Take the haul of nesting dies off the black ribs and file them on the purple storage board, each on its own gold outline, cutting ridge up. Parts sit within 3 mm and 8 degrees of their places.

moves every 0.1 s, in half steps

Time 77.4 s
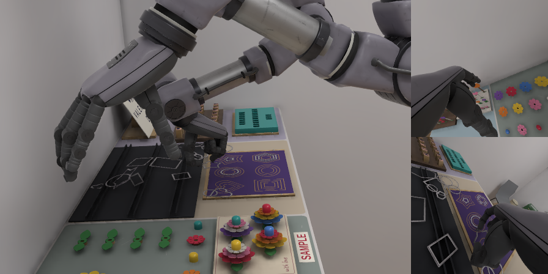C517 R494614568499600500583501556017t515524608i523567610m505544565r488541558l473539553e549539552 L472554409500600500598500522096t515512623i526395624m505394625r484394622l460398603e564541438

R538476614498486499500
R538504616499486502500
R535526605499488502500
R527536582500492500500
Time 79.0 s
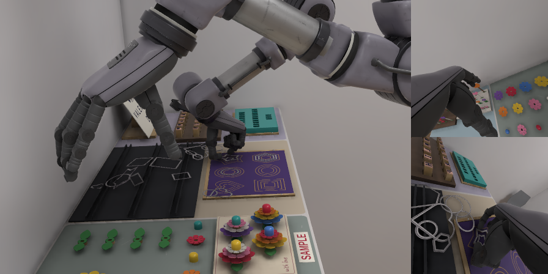C517 R505625601501600499577500564017t515524608i523567610m505544565r488542557l472539552e554534578 L472554409500600500598500522096t515512623i526395624m505394625r484394622l460398603e564541438

Rt500501500i500499500
R500502500t500499500i500501500
hold
Rt500498500i500502500
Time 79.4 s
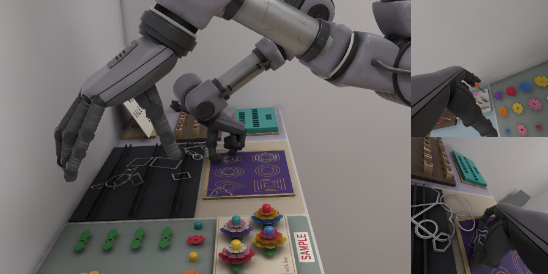C517 R505625601501600499577500564019t515522609i523568610m505544565r488542557l472539552e553534577 L472554409500600500598500522096t515512623i526395624m505394625r484394622l460398603e564541438

Rt500498500i500503500m500500501r500500501l500500501
Rt500498500i500503500
Rt500499500
hold
Ri500501500
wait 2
R500490500
R498480499
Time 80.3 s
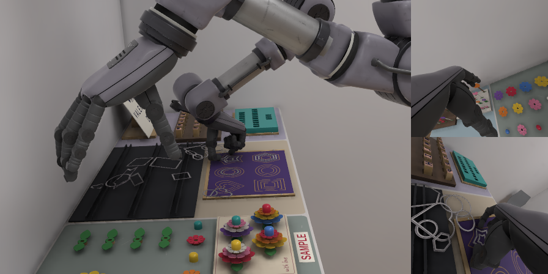C517 R505624601501600499577500564022t514521608i523571610m505544566r488542558l473539553e554534578 L472554409500600500598500522096t515512623i526395624m505394625r484394622l460398603e564541438

R493468504500494500500m500499504r500499503l500499503
R479462506501486498500t501502500i500498500m500499509r500498508l500498506
R456474514503476497500t501506500i499495500
R438492517502470499500t501509500i499492500
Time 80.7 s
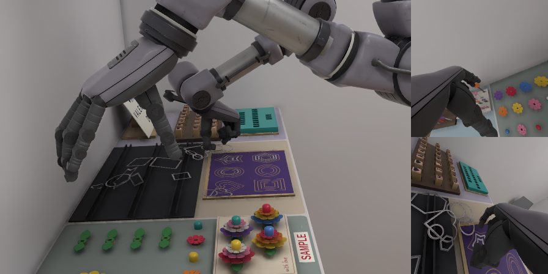C517 R500618603502600500569499572018t515523609i523569610m505543574r489540565l473537558e553533579 L472554409500600500598500522096t515512623i526395624m505394625r484394622l460398603e564541438

R445500515501474498500t500510500i499490500
R464502510501484498500t500507500i499495500
R484502505t500505500i499495500
Rt500504500i499496500
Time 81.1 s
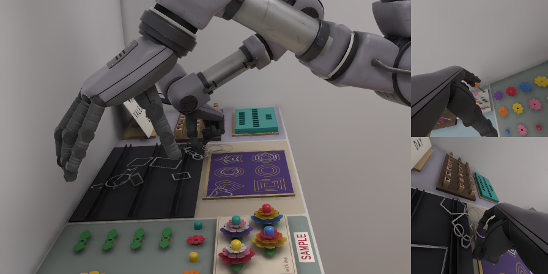C517 R491618605503600501559498580003t515533609i522560610m505543575r489540566l473537559e548535579 L472554409500600500598500522096t515512623i526395624m505394625r484394622l460398603e564541438

Rt500495499i499496499m500500499r500500499
R500500500t500497500i500499500r500499500
R498502499t500501500i500499500r500500501
R493508504t500505500r500500501
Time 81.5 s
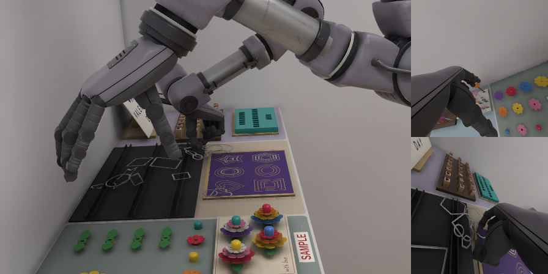C517 R491618605503600501559498580003t515532609i522557610m505543574r489540566l473537559e548535579 L472554409500600500598500522096t515512623i526395624m505394625r484394622l460398603e564541438

R489514509t500502499i500498499r500501499
R489518509t501504498i500496498m500500497r500500497l500501498
R494518506t500501500i500501500m500500501r500500499l500500501
R497516503i500502501r500500501l500500501
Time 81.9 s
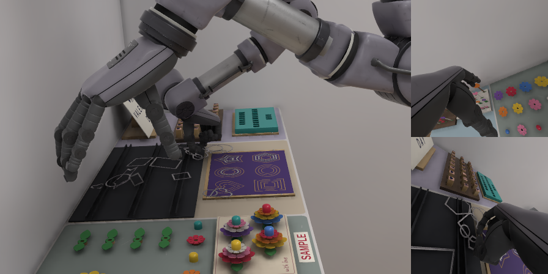C517 R489622607503600501559498580000t516536607i522554609m505543572r489540565l473538558e544536578 L472554409500600500598500522096t515512623i526395624m505394625r484394622l460398603e564541438

R498512501m500500502
R499510502
R499508502
hold
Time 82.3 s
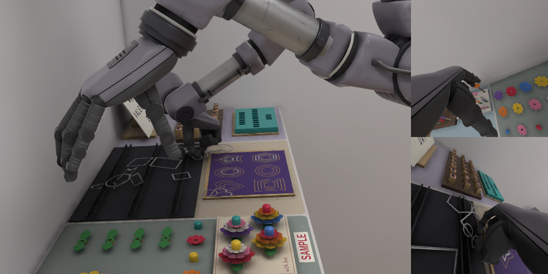C517 R489624607503600501559498580000t516536608i522557610m505543574r489540566l473538560e543536577 L472554409500600500598500522096t515512623i526395624m505394625r484394622l460398603e564541438

hold
Rt500502500i500498500
Rt500505500i500495500
hold
Rt500504500i500495500
